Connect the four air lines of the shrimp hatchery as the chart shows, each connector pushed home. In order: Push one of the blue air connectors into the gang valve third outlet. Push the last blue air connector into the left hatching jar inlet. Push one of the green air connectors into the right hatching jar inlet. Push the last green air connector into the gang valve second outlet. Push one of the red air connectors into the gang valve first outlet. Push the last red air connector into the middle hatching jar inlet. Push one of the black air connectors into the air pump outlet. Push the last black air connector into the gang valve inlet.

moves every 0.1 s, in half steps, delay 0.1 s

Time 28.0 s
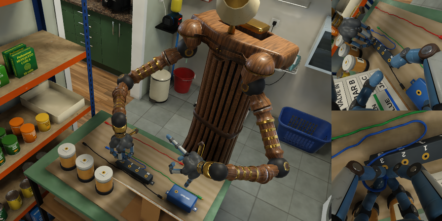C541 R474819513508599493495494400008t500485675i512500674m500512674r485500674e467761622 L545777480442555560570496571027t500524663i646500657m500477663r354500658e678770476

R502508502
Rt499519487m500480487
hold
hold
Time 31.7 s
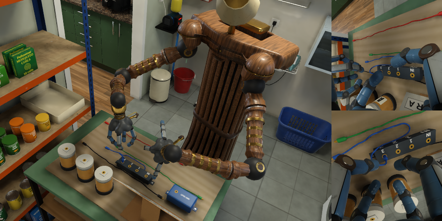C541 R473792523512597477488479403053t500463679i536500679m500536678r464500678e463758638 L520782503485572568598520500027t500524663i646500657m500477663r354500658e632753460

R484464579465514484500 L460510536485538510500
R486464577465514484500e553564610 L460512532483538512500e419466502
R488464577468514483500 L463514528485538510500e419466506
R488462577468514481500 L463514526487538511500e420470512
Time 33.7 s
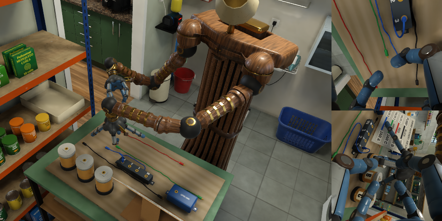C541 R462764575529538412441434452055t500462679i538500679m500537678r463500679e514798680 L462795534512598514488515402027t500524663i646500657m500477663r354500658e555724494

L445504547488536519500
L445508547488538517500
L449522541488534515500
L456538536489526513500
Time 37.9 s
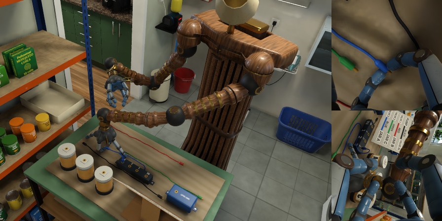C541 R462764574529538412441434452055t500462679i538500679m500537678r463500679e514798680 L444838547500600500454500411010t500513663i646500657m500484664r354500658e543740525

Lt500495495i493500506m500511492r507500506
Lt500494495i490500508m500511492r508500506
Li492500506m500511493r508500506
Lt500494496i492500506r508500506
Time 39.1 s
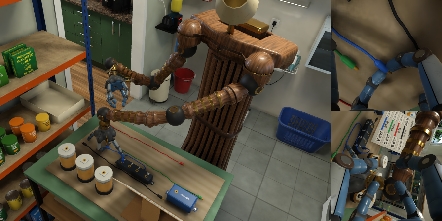C541 R462765574529538412441434452055t500462679i538500679m500537678r463500679e514798680 L444835546500600499454499411007t500512662i630500671m500486661r371500670e543738523

L508450499502494500500t500494496i498500501m500510493r508500505
L512446497504488500500i496500502r509500505
L516456498508476501500t500493495i495500503r508500504
L519466494510462501500
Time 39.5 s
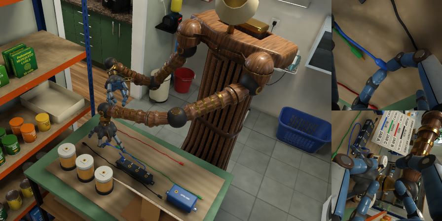C541 R462764574529538412441434452055t500462679i538500679m500537678r463500679e514798680 L446825546499600502464502407007t500513662i625500673m500486662r381500676e546735515

L521470492512458499500i496500502r504500501e516496463
L523470492512458499500
L523470492512458499500
L523472492514458497500i497500501m500511492
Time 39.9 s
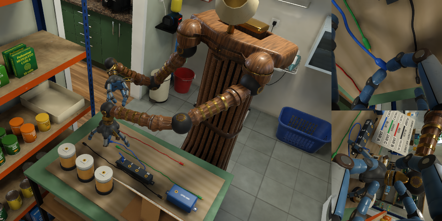C541 R462765574529538412441434452055t500462679i538500679m500537678r463500679e514798680 L450818545496599510496510401007t500513662i621500675m500486662r385500677e551735504

L523472492514458497500
L523472492513458495500i497500501
L523472492513458495500i496500501e519502472
L521470492515458495500
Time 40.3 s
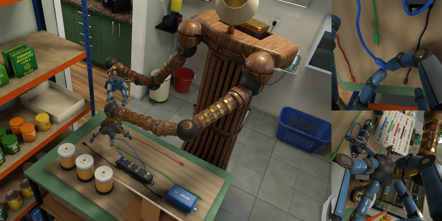C541 R462764574529538412441434452055t500462679i538500679m500537678r463500679e514798680 L454812543493598518530519406007t500513662i617500676m500486662r385500677e558737495

L521470492515460494500
L523472492515460492500
L523472494515460492500
L523472492515460492500e520506478
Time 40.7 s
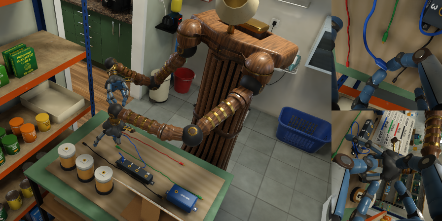C541 R462764574529538412441434452055t500462679i538500679m500537678r463500679e514798680 L459806542491596526559527424007t500513662i615500677m500486662r385500677e564739489

L523472492515460492500
L523470492515460490500
L523472492515462488500
L523472494515462488500
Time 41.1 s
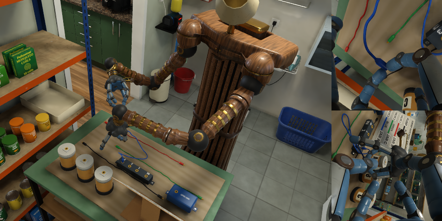C541 R462764574529538412441434452055t500462679i538500679m500537678r463500679e514798680 L463800541489593534581528449007t500513662i615500677m500486662r385500677e570742484

L523472492515460488500
L523472492515462488500e522508484
L521472492518462486500e522506484
L521472494518462486500
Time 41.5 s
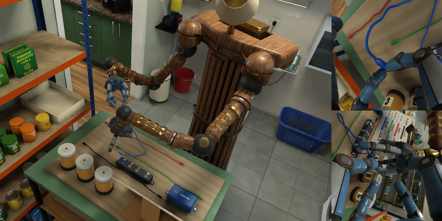C541 R462764574529538412441434452055t500462679i538500679m500537678r463500679e514798680 L467794539486590541595524480007t500513662i615500677m500486662r385500677e576744479

L523472494516464486500
L523472492516464484500
L523472492518464482500
L523472492518466482500
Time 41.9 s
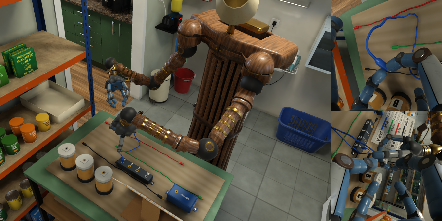C541 R462764574529538412441434452055t500462679i538500679m500537678r463500679e514798680 L472788538484586548599512511007t500513662i615500677m500486662r385500677e582747477

L521474492516468484500e519506488
L519478494516472486500e517504490
L512486497509484491500
hold
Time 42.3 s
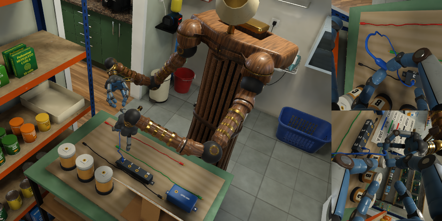C541 R462764574529538412442434452055t500462679i538500679m500537678r463500679e514798680 L475783537482583553595500532007t500513662i615500677m500486662r385500677e586749474

hold
hold
hold
hold
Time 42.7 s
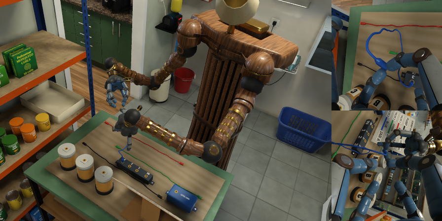C541 R462765574529538412441434452055t500462679i538500679m500537678r463500679e514798680 L475783537482583553595500532007t500513662i615500677m500486662r385500677e586749475

hold
hold
hold
hold
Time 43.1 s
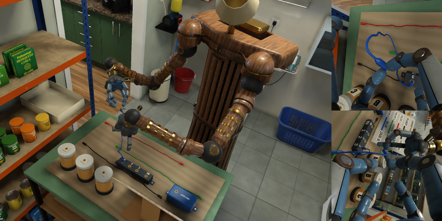C541 R462764574529538412441434452055t500462679i538500679m500537678r463500679e514798680 L475783537482583553595500532007t500513662i615500677m500486662r385500677e586749475

hold
hold
hold
hold
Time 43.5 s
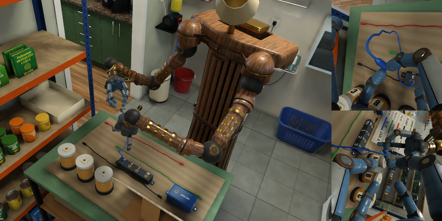C541 R462764574529538412441434452055t500462679i538500679m500537678r463500679e514798680 L475783537482583553595500532007t500513662i615500677m500486662r385500677e586749475

hold
hold
hold
hold
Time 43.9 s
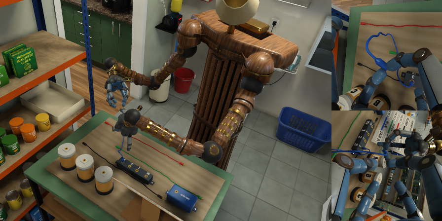C541 R462764574529538412441434452055t500462679i538500679m500537678r463500679e514798680 L475783537482583553595500532007t500513662i615500677m500486662r385500677e586749475

R516522486490502499500
R527544469482506498500t500502500i498500500m500499500r502500500
R532542441486506499500t500505500i495500500m500496500r505500500
R531532417t500506500i493500500m500494500r507500500 L504496498
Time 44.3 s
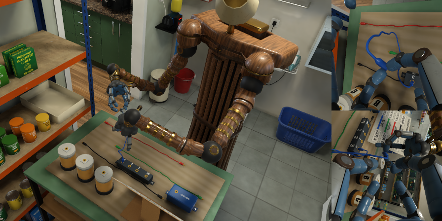C541 R466771567527529408439431461052t500465679i536500679m500536679r464500679e527807669 L475783537482583553595500532007t500513662i615500677m500486662r385500677e586749475

R527528410i495500500m500491500r505500500e503508470
R525526418t500505500i495500500m500496500r505500500
R521520434t500504500i495500500m500495500r505500500
R520514446t500501499i497500499m500497499r503500499
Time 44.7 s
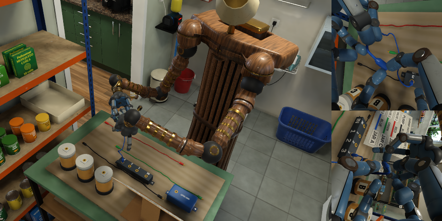C541 R471777548528529408439431460038t500471679i529500679m500529679r471500679e529808662 L475783537482583553595500532007t500513662i615500677m500486662r385500677e586748475

R518510462t500509495i486500493m500485493r514500493
R513506475t500504500i496500500m500497500r503500500
R507502487t500501502m500500502r501500502
Rt500499503i502500504m500502504r498500504
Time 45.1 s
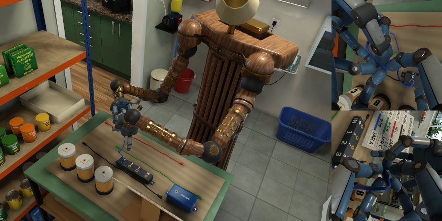C541 R474779542527529408439431460028t500476678i523500678m500523677r477500678e529809659 L475783537482583553595500532007t500513662i615500677m500486662r385500677e586748475

R502498500t500503501i497500501m500498501r503500501
Rt500505500i495500500m500495500r505500500
Rt500505500i494500500m500495500r506500500
Rt500505500i494500500m500495500r505500500
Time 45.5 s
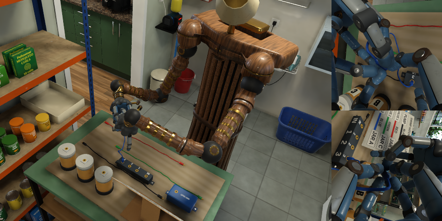C541 R473779542527529408439431460020t500480679i520500679m500520679r481500679e529809659 L475783537482583553595500532007t500513662i615500677m500486662r385500677e586749475

Rt500505500i494500500m500495500r506500500
Rt500505500i493500499m500494500r501500499
Rt500505500i493500499m500494500
Rt500500499i492500498m500499499
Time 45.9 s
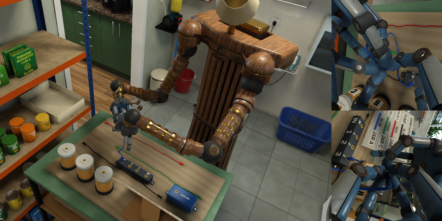C541 R473779542527529408439431460012t500484680i515500680m500516680r482500680e529809659 L475783537482583553595500532007t500513662i615500677m500486662r385500677e586749475

Ri492500499
Rt500507497i492499496m500490496r507500497
Rt500517492i478499486m500476487r522500488 Lm499511492
Rt500525484i466499473m500464475r534500476
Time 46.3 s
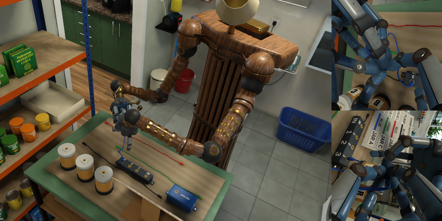C541 R474779542527529408439431460009t500485679i511501680m500514680r482500679e529809659 L475783537482583553595500532007t500513663i615500677m500486662r385500677e586749475

Rt500528481i463499469m500461470r538500472
Ri464499471 Lt500495496m499507495
Ri465499472m500463471 Lt500499499m500502499
Rr538500472 Lt500501500m500499500
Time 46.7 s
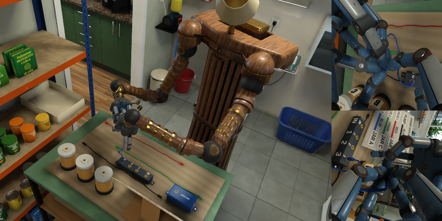C541 R474779542527529408439431460006t500486679i510501678m499512679r483500679e529809659 L475783537482583553595500532007t500513662i615500677m500486662r385500677e586748475

Lt500502500
Lt500503500m500498500
Lt500503500m500497500
Lt500508500i510500495m500492500r490500495
